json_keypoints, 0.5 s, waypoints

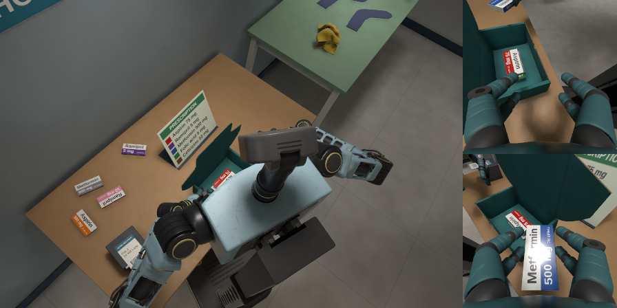R 330 -243 954, 30 77 -57, 93 -36 0, 47, tips 19 -32 131, 19 32 131, -19 32 131, -19 -33 131. L 209 34 939, 2 -77 -64, -100 -4 2, 64, tips 19 40 131, 19 -40 131, -19 -40 131, -19 40 131. Base. Camera -119 290 2105, 36 -32 -88, -50 -86 11
{"right": {"points": [294.0, -335.2, 1022.0, 298.6, -231.1, 953.7, 361.2, -255.3, 954.1], "thumb": [18.6, -31.6, 131.1], "index": [18.6, 31.7, 131.3], "middle": [-18.6, 32.5, 131.5], "ring": [-18.6, -32.6, 131.2]}, "left": {"points": [206.3, 126.3, 1015.6, 166.9, 32.5, 939.4, 250.6, 35.9, 937.9], "thumb": [18.6, 40.0, 131.3], "index": [18.6, -40.0, 130.7], "middle": [-18.6, -39.8, 131.3], "ring": [-18.6, 39.9, 131.2]}, "base": [0.0, 0.0, 0.000]}

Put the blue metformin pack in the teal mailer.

{"right": {"points": [298.7, -259.6, 1027.5, 262.8, -160.1, 961.8, 329.4, -157.7, 962.9], "thumb": [18.6, -31.4, 130.4], "index": [18.6, 31.5, 130.6], "middle": [-18.6, 28.0, 131.4], "ring": [-18.6, -28.0, 130.6]}, "left": {"points": [227.9, 238.6, 966.4, 179.3, 149.2, 890.1, 263.0, 144.2, 888.8], "thumb": [18.6, 39.7, 131.3], "index": [18.6, -40.3, 130.7], "middle": [-18.6, -39.3, 131.1], "ring": [-18.6, 39.3, 131.0]}, "base": [0.0, 0.2, 0.000]}
